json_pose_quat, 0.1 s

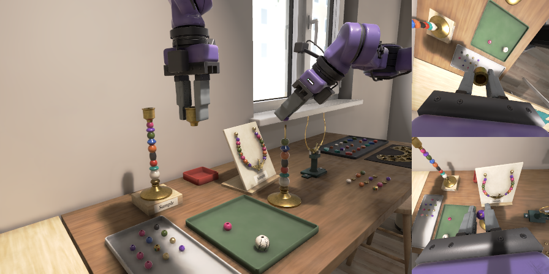R 489 7 240, 71 5 -71, 8 -100 0, 22. L 550 263 267, 0 0 -100, -99 -12 0, 30. Base. Camera 192 621 332, 66 -72 -22, -74 -67 -5
{"right": {"position": [0.489, 0.007, 0.240], "rotation": [0.014, -0.923, -0.036, -0.383], "gripper": 0.022}, "left": {"position": [0.550, 0.263, 0.267], "rotation": [0.000, -0.747, 0.664, -0.001], "gripper": 0.030}, "base": [0.000, 0.000, 0.000]}

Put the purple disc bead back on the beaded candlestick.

{"right": {"position": [0.489, 0.000, 0.234], "rotation": [0.013, -0.923, -0.035, -0.382], "gripper": 0.018}, "left": {"position": [0.550, 0.263, 0.268], "gripper": 0.000}}
